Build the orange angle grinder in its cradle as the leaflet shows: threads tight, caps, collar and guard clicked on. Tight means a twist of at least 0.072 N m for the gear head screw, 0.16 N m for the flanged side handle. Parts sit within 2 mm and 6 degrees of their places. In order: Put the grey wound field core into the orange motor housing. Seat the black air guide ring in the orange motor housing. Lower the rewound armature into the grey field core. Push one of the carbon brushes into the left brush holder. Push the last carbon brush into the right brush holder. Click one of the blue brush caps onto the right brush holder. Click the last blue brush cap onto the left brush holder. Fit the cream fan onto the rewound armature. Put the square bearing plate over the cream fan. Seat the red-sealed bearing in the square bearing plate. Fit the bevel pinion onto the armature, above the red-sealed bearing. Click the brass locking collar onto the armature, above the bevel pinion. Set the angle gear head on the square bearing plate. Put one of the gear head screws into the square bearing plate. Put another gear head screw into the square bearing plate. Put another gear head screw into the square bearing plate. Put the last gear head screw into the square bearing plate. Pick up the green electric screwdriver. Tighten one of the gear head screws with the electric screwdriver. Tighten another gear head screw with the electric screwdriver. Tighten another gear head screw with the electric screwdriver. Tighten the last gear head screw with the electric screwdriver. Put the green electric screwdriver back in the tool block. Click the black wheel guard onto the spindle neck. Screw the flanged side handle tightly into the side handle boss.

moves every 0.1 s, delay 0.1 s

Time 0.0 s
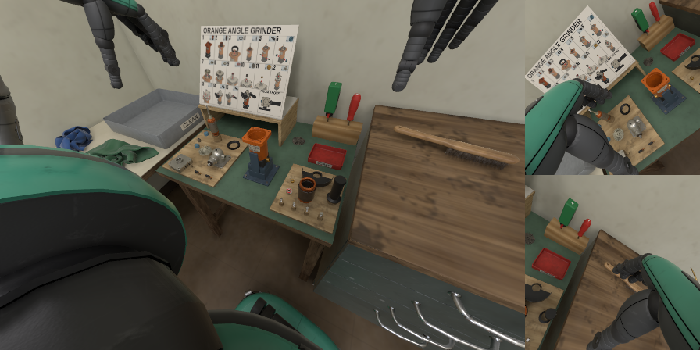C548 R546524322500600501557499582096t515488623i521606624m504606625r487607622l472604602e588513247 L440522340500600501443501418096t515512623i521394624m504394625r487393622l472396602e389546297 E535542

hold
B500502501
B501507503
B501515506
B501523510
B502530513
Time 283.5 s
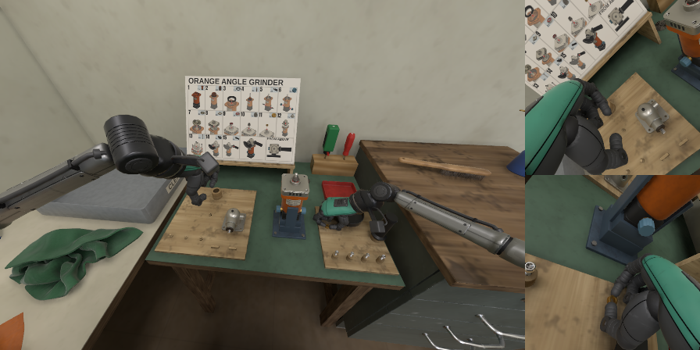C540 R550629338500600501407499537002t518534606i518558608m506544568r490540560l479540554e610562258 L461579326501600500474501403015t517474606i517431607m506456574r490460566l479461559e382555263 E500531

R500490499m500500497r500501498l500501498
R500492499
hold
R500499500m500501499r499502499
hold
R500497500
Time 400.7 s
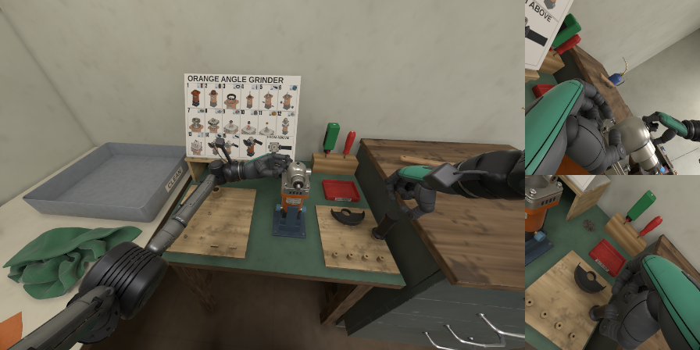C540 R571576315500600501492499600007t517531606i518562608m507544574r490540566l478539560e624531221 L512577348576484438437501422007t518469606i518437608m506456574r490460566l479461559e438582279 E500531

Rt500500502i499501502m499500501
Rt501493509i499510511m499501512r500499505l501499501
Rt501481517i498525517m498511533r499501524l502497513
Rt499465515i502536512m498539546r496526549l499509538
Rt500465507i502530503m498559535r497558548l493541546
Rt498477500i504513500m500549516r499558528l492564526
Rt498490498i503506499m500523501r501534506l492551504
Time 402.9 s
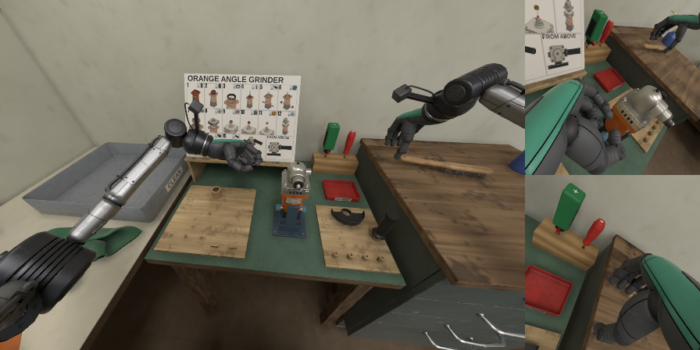C540 R596567370499600500527500596058t515511624i521583625m504584625r488583622l472585609e609539268 L487574342565554447445485417007t518469606i518437608m506456574r490460566l479461559e404570276 E500531

R521497546502508499500t500507500i500496500m500498500 L475499483514495525500
R517497537502507499500t500499500i501500500 L476500482514495524500
R513498527502505498500t500498500i500501500m500499500 L476500482515495524500
R509498516502503498500 L477501482515494524500
R504499507501502499500 L477501482516493523500
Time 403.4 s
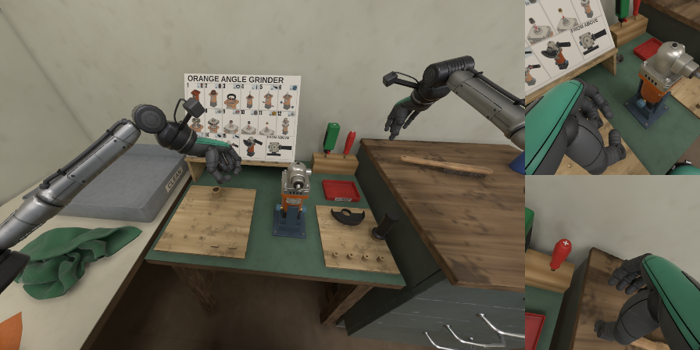C540 R604566389499600500538500593054t515513624i521582625m504582625r488583622l472585609e594536283 L475575335539587469459486410007t518469606i518437608m506456574r490460566l479461559e392563270 E500531

R502499502501501499500 L479503482515494521500
L482503484513495518500
L486502487511496515500
L489502491508497511500
L493501495505498507500
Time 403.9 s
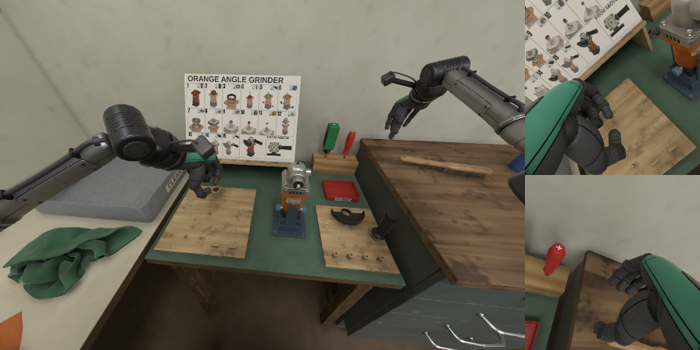C540 R605566391500600501539499592056t515512624i521582625m504582625r488583622l472585609e591535285 L462577326505600498473499404007t518469606i518437608m506456574r490460566l479461559e383557264 E500531

hold
hold
hold
R500492500
R500486499
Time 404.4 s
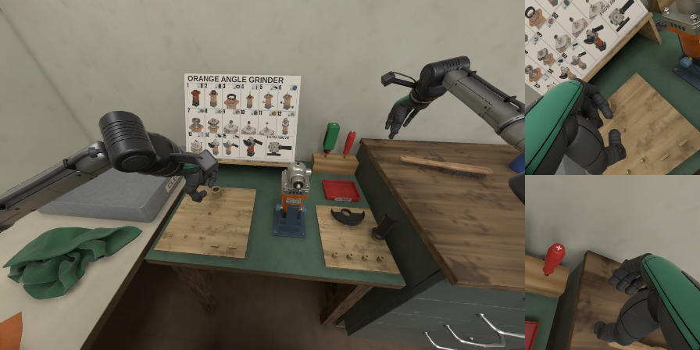C540 R605566391500600501539499592056t515512624i521582625m504582625r488583622l472585609e591535284 L461577326501600501474501403007t518469606i518437608m506456574r490460566l479461559e383556263 E500531

R499488499
hold
R500499500
hold
B500500501
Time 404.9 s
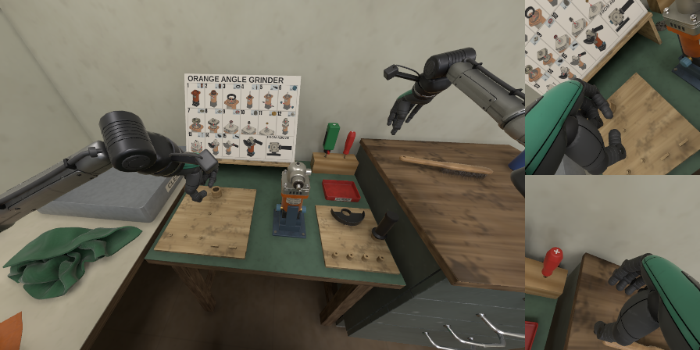C540 R605562391500600501539499592056t515512624i521582625m504582625r488583622l472585609e591533285 L461577326501600501474501403007t518469606i518437608m506456574r490460566l479461559e383556263 E500531

B501497510
B503493527
B504488544
B505485555
B506484559
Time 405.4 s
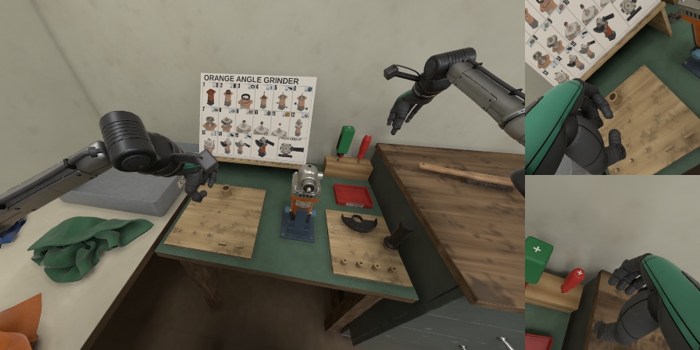C540 R605562391500600501539499592056t515512624i521582625m504582625r488583622l472585609e591533285 L461577326501600501474501403007t518469606i518437608m506456574r490460566l479461559e383556263 E500531

B506485556
B505487546
B503492531
hold
hold
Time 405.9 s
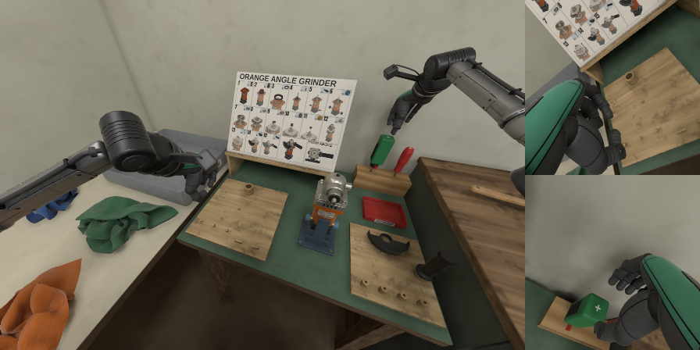C540 R605563391500600501539499592056t515512624i521582625m504582625r488583622l472585609e590533284 L461577326501600501474501403007t518469606i518437608m506456574r490460566l479461559e383556264 E500531

hold
hold
hold
R501508500
R501514499
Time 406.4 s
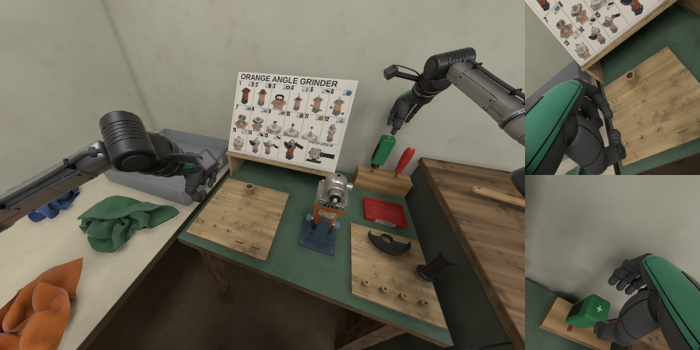C540 R605563391500600501539499592056t515512624i521582625m504582625r488583622l472585609e591534285 L461577326501600501474501403007t518469606i518437608m506456574r490460566l479461559e383556263 E500531

R501510499
R501503499
hold
R500500500
hold
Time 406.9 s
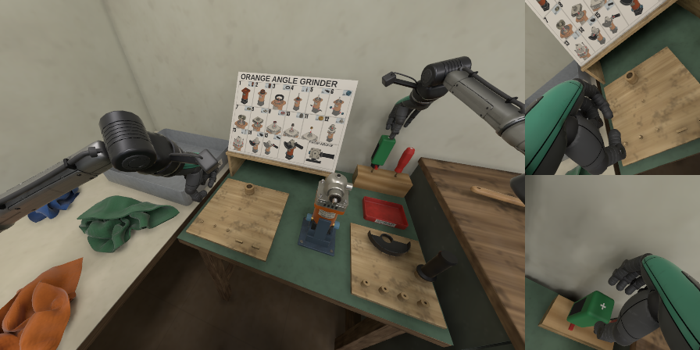C540 R606566391500600501539499592056t515512624i521582625m504582625r488583622l472585609e592535284 L461577326501600501474501403007t518469606i518437608m506456574r490460566l479461559e383556263 E500531

R500500500
R499504500500498500500
R498510499500496500500
R499515499500496500500
R500518500
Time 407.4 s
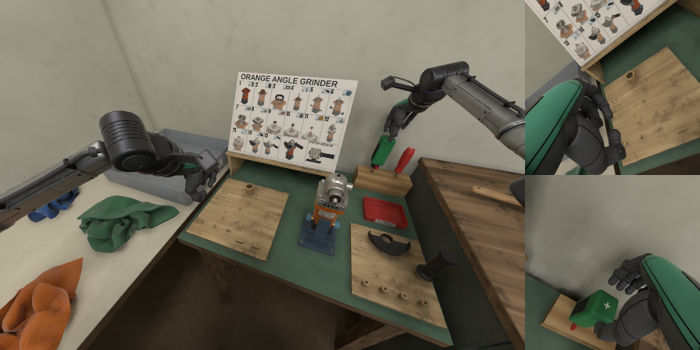C540 R605570391500600501535499594056t515512624i521582625m504582625r488583622l472585609e593538283 L461577326501600501474501403007t518469606i518437608m506456574r490460566l479461559e383556263 E500531

R500519500
R500520500
R500519500
R500519500
R500518499
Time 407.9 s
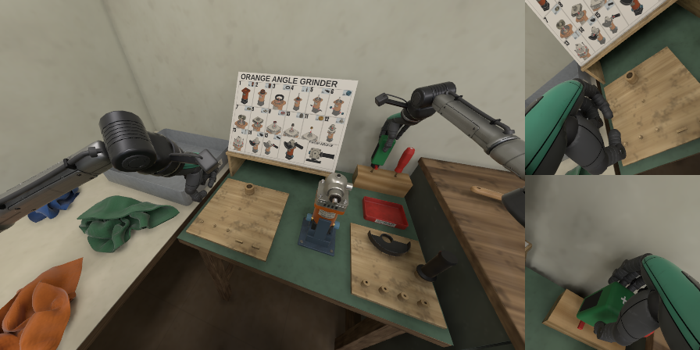C540 R605580391500600501535499594056t515512624i521582625m504582625r488583622l472585609e593541283 L461577326501600501474501403007t518469606i518437608m506456574r490460566l479461559e383556263 E500531

R500516499
R500509500
R500503500
hold
Rt500503500i500497500m500497500r500497500l500496500
Rt500508500i500492500m500492500r500492500l500490500
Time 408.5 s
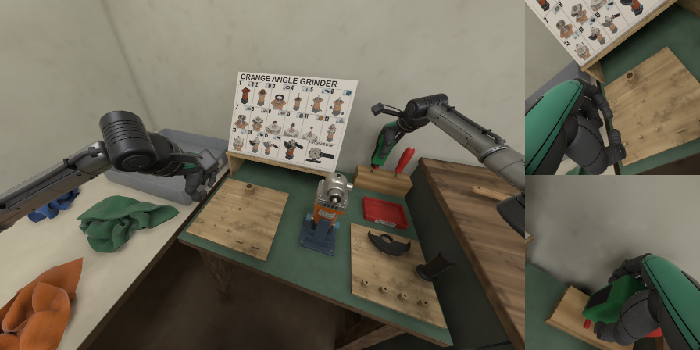C540 R605585391500600501535499594055t515512624i521582625m504582625r488583622l472585609e593544282 L461577326501600501474501403007t518469606i518437608m506456574r490460566l479461559e383556263 E500531

Rt500512500i500488500m500488500r500488500l500486500
Rt500511500i500488500m500488500r500488500l500488500
Rt500503500i500496500m500499500r500495500l501497500
Rt501512497i500495498m500499498
Rt502527492i500489497m500496498r500498499
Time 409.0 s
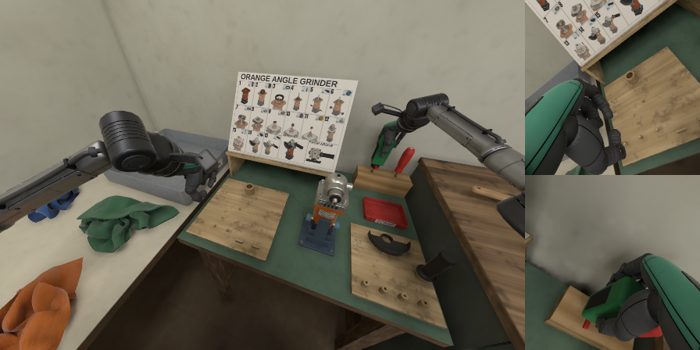C540 R605585391500600501535499594039t515519625i521572626m504572626r488570622l472570609e593544282 L461577326501600501474501403007t518469606i518437608m506456574r490460566l479461559e383556263 E500531

Rt503536487i500483495m500491497r500495498
Rt502533488
Rt502534488i499479495m501487497l500497500
Ri499478494
hold
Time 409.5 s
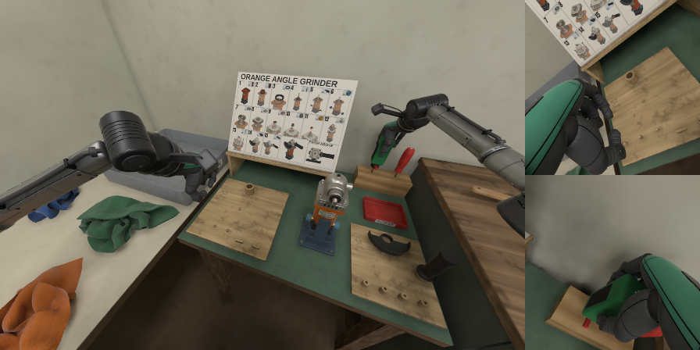C540 R605586391500600501535499594036t516523624i521573625m504573625r487571622l473571609e593544282 L461577326501600501474501403007t518469606i518437608m506456574r490460566l479461559e383556263 E500531

hold
hold
hold
R499499500
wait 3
R499487500
R499475500
R500463499t501535487r501496499
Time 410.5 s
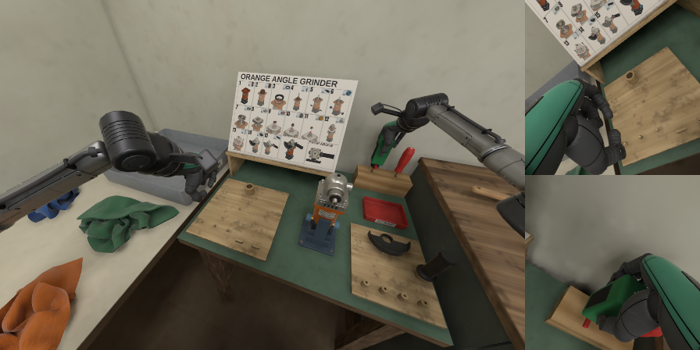C540 R605584391500600501535499594036t516522624i521573625m504573625r487571621l473569609e593544282 L461577326501600501474501403007t518469606i518437608m506456574r490460566l479461559e383556263 E500531

R499458498
R495457494500498500500
R490459488500494500500e511485493
R482460478500489500500
R473461468499485500500
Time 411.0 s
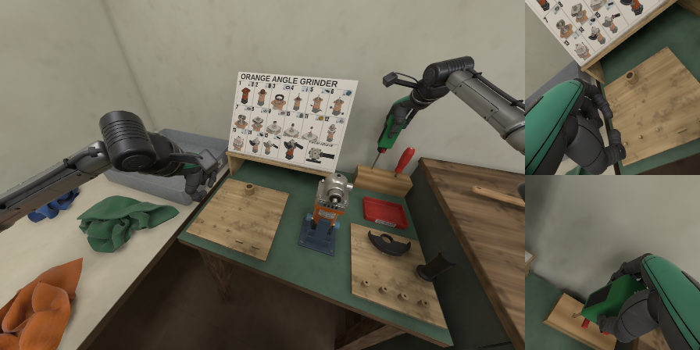C540 R602562387500600502529499596036t515522624i521573625m504573626r488570621l473569609e598535279 L461577326501600501474501403007t518469606i518437608m506456574r490460566l479461559e383556263 E500531

R467463461499483500500
R464465458500483500500
R463466458500482501500
R463468458499482501500
R463469457499482500500e511492486
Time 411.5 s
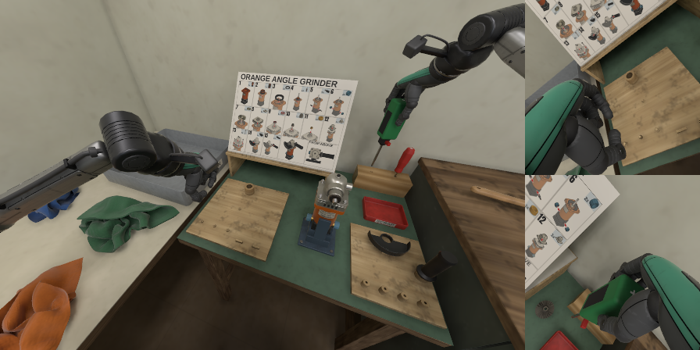C540 R586545369500600502502498600036t515522624i521573625m504573626r488569621l473569609e607535270 L461577326501600501474501403007t518469606i518437608m506456574r490460566l479461559e383556263 E500531

R462470456499482500500e509490488
R461471456499482501500
R461473455499482501500
R461475455499482500500
R460478454499482500500
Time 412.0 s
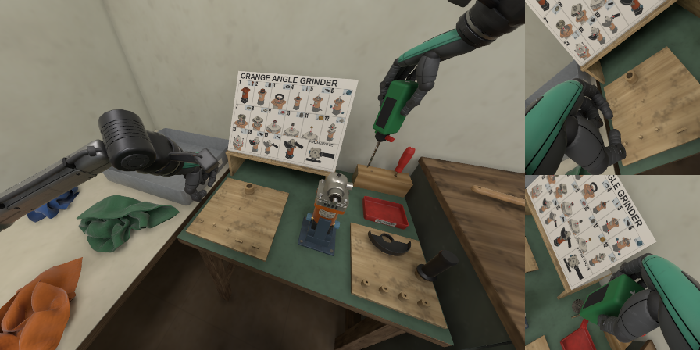C540 R566530345500600502470498595036t515522624i521573625m504573626r488569621l473569609e612531264 L461577326501600501474501403007t518469606i518437608m506456574r490460566l479461559e383556263 E500531

R459484455499483501500
R461491457499484501500
R468505464498485501500
R477516473499487500500
R487520485499491500500
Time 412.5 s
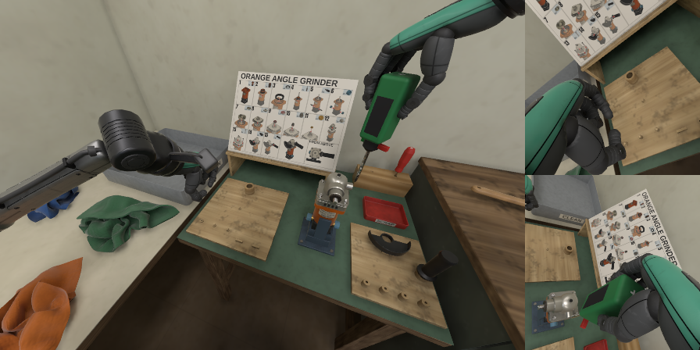C540 R546525323501600502443499582036t514522624i521573625m504573626r488569621l473569609e613530263 L461577326501600501474501403007t518469606i518437608m506456574r490460566l479461559e383556263 E500531

R494518494499496501500
R498510498
hold
R499499499
hold
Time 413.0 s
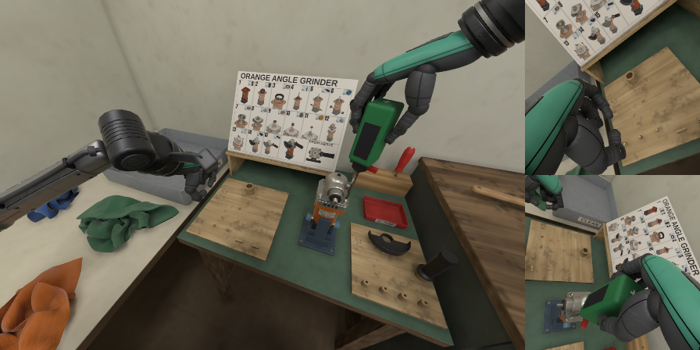C540 R543532319500600501436499577036t514522624i521573625m504573626r488569621l473569609e614533260 L461577326501600501474501403007t518469606i518437608m506456574r490460566l479461559e383556263 E500531

hold
R501501500t504535487m500487495r500498500
R501503500
R501504500
R501504499
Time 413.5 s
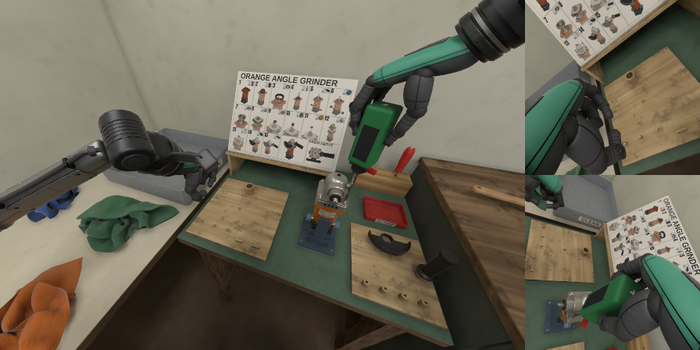C540 R543533319500600501436499577036t515522624i521573625m504573625r488569621l473569609e615534259 L461577326501600501474501403007t518469606i518437608m506456574r490460566l479461559e383556263 E500531

R500504499
R500505500
hold
R501504501
hold
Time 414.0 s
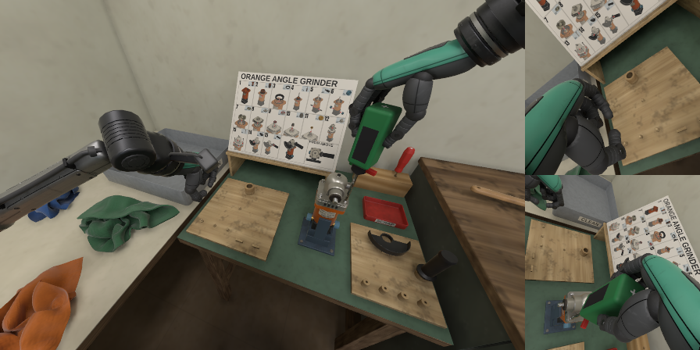C540 R543534319500600501436499577036t515522624i521573625m504573625r488569621l473569609e615534259 L461577326501600501474501403007t518469606i518437608m506456574r490460566l479461559e383556264 E500531

R500504500
hold
R500504500499501500500
hold
hold
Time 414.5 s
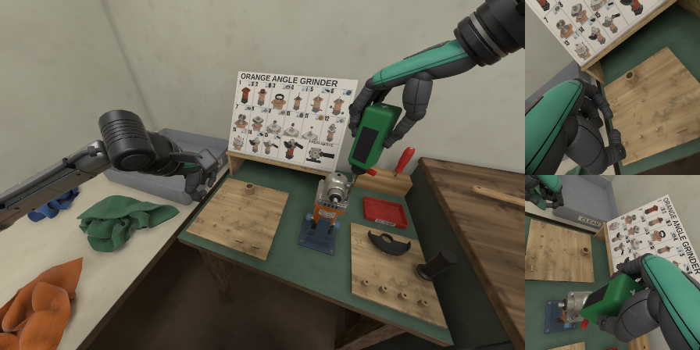C540 R543534319500600501437499577036t515522624i521573625m504573625r488569621l473569609e615534259 L461577326501600501474501403007t518469606i518437608m506456574r490460566l479461559e383556264 E500531

hold
hold
hold
hold
R501504500500501500500
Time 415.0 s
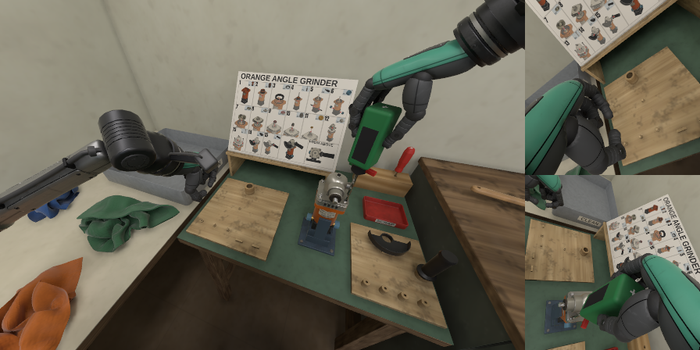C540 R543534319500600501437499577036t515522624i521573625m504573625r488569621l473569609e615534259 L461577326501600501474501403007t518469606i518437608m506456574r490460566l479461559e383556264 E500531

hold
hold
hold
R500504501
hold
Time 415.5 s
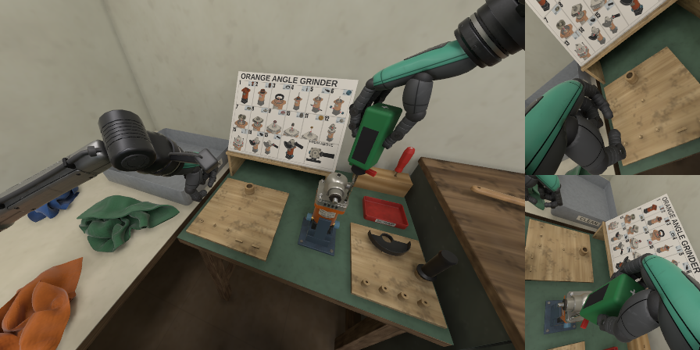C540 R543534319500600501437499578036t515522624i521573625m504573625r488569621l473569609e615534258 L461577326501600501474501403007t518469606i518437608m506456574r490460566l479461559e383556264 E500531

R500504500
hold
hold
hold
hold
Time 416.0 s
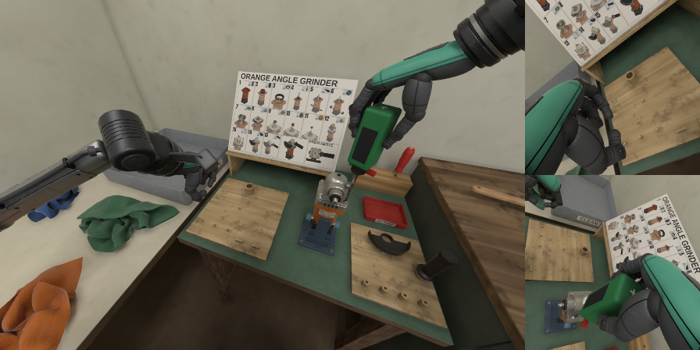C540 R543534319500600501437499578036t515522624i521573625m504573625r488569621l473569609e615534259 L461577326501600501474501403007t518469606i518437608m506456574r490460566l479461559e383556264 E500531

R500505500499501500500
hold
R501504500
hold
hold
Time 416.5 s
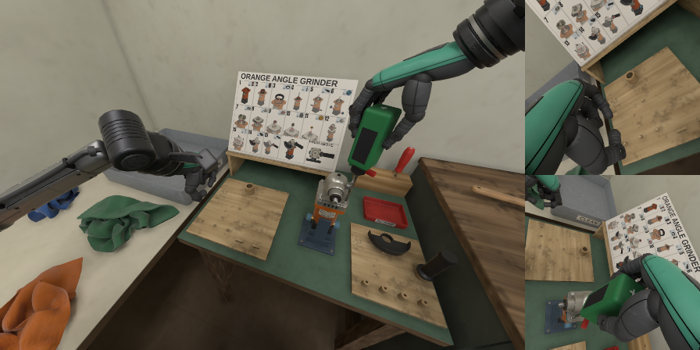C540 R543534319500600501438499578036t515522624i521573625m504573625r488569621l473569609e615534259 L461577326501600501474501403007t518469606i518437608m506456574r490460566l479461559e383556264 E500531

hold
R500504500
R500504500500501499500
hold
hold
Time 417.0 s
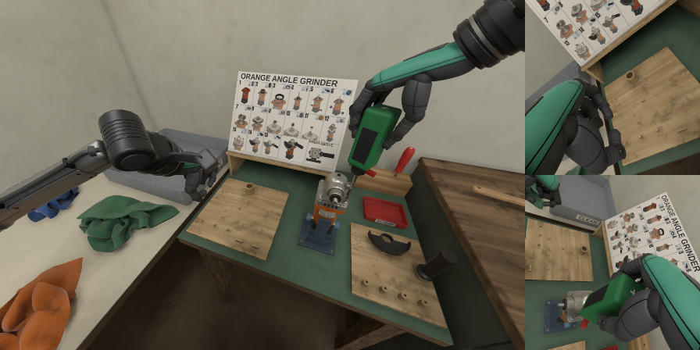C540 R543534319500600501439499579036t515522624i521573625m504573625r488569621l473569609e615534258 L461577326501600501474501403007t518469606i518437608m506456574r490460566l479461559e383556264 E500531

hold
R500505501
hold
R500504500
hold
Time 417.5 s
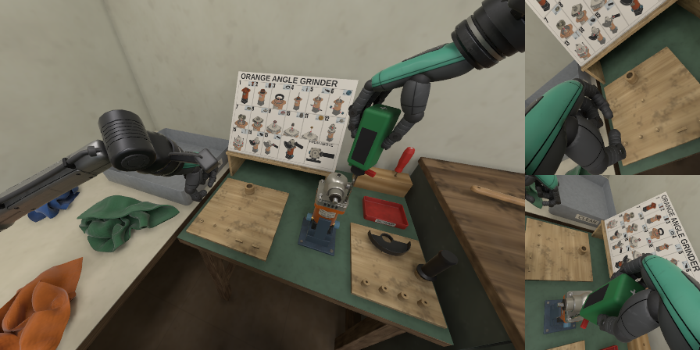C540 R543535319500600502439499579036t515522624i521573625m504573625r488569621l473569609e615534259 L461577326501600501474501403007t518469606i518437608m506456574r490460566l479461559e383556264 E500531

hold
hold
R501504500499501500500
hold
hold
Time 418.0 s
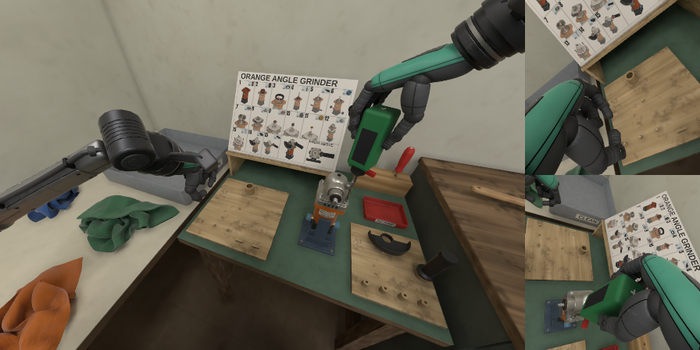C540 R543535319500600501439499579036t514523624i521573625m504574625r488570621l473569609e615534259 L461577326501600501474501403007t518469606i518437608m506456574r490460566l479461559e383556264 E500531

R500499500500500500500
Rt509534488
Rt514534488i499481495m499484495r501496499
R501499500
Rt516535488
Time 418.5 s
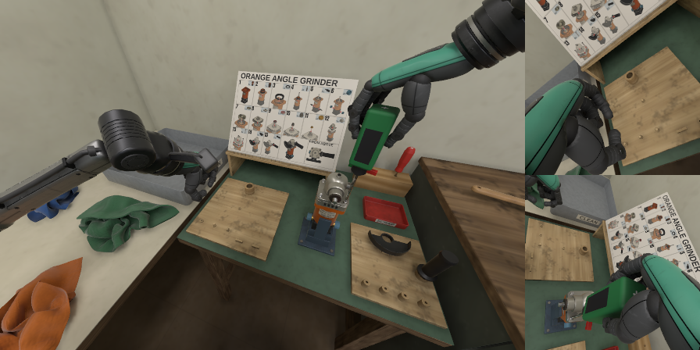C540 R543535319500600501438499578036t508522623i522571625m505575625r488570622l473569609e615534258 L461577326501600501474501403007t518469606i518437608m506456574r490460566l479461559e383556263 E500531

hold
hold
R500499499500492500500
R500499499500484500500t511536487i498480494m499486495r500499500
R500500500500488500500
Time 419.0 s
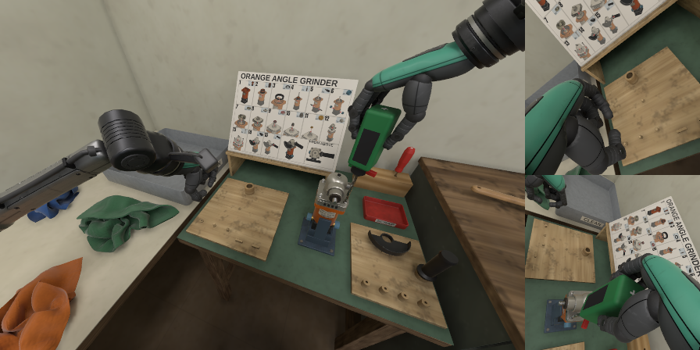C540 R543535319500600501429500571036t517522624i521573625m504573625r488566621l473569609e615535259 L461577326501600501474501403007t518469606i518437608m506456574r490460566l479461559e383556263 E500531

hold
hold
R499499500500497500500
R500499500501494500500t504535487i500478494m500488496r501501501
hold
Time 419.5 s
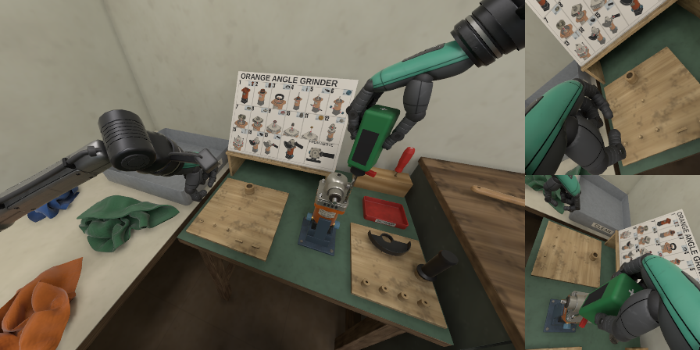C540 R543535319500600501424500565036t519522624i520573625m503572625r487565621l473569609e615535260 L461577326501600501474501403007t518469606i518437608m506456574r490460566l479461559e383556263 E500531

R500499500500499500500
Rt501535487r500503501
hold
hold
R503493499t500535487m501488496
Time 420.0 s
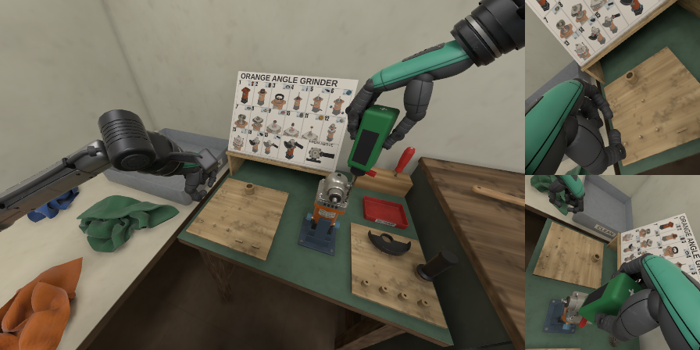C540 R543535319500600501423500564036t519522624i521573625m503572625r488567622l473569609e614535260 L461577326501600501474501403007t518469606i518437608m506456574r490460566l479461559e383556263 E500531

R507488497500501500500r501498500
R516487495501502500500
R526490495501504500500
R535490502500506500500t500534487r500500499
R535490512500507501500
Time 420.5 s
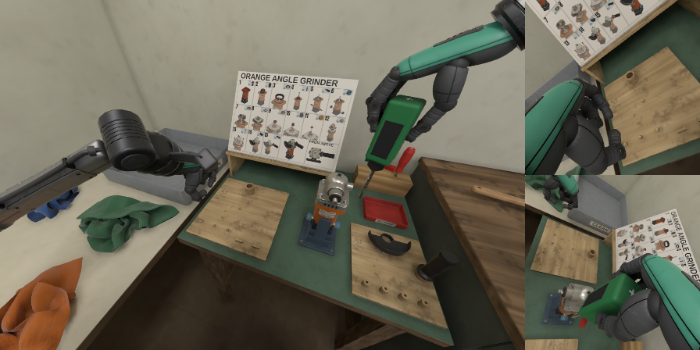C540 R552530318500600502426499567036t518522624i521573625m504573625r488568623l473569609e616534256 L461577326501600501474501403007t518469606i518437608m506456574r490460566l479461559e383556263 E500531

R514493525500507501500r500498499
R490497533500507500500
R474500529500506499500e485497527
R472503519501505499500
R480506509501503500500
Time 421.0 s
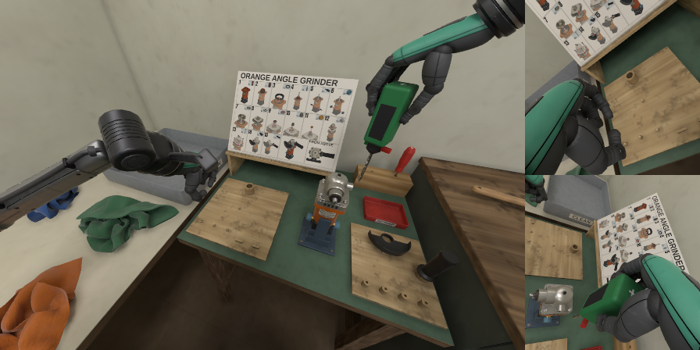C540 R551529331500600501435499576036t516522624i521573625m504573625r488568622l473569609e612533264 L461577326501600501474501403007t518469606i518437608m506456574r490460566l479461559e383556263 E500531

R490509502
R497507500
hold
hold
hold
